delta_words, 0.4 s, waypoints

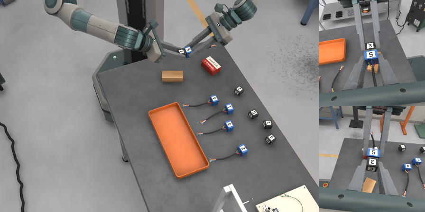R 79 1021 906, 75 61 26, 30 3 -95, 27. L 123 1022 920, -74 64 -23, -32 -3 95, 31. Camera 1181, 0 84 54, 100 0 0

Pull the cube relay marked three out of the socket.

R left 8 down 2 near 7 tipaway 1 ccw 4 tipright 4 close 27 L right 6 down 1 away 1 tipaway 1 tipright 1 close 10
